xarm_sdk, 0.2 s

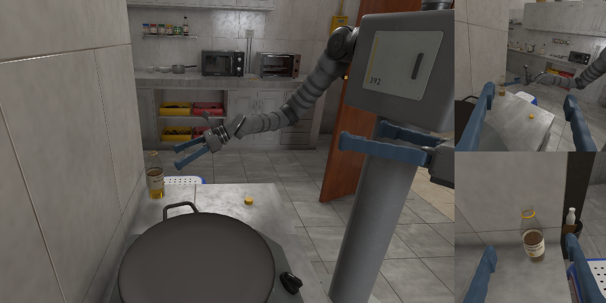R 630 -350 164, 89 -16 -42, -18 -98 0, 124. L 385 177 405, 21 -97 -7, -98 -21 -2, 124. Camera 810 494 569, -37 -83 -41, -92 39 3
right.set_servo_cartesian([629.9, -349.7, 163.6, -179.9, -65.0, -10.5])
right.set_gripper_position(850)
left.set_servo_cartesian([384.6, 177.0, 404.7, -166.2, -85.9, -91.5])
left.set_gripper_position(850)

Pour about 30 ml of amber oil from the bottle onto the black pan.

right.set_servo_cartesian([654.3, -356.2, 147.6, -179.8, -65.0, -10.6])
left.set_servo_cartesian([384.6, 176.9, 404.6, -166.9, -85.9, -90.9])
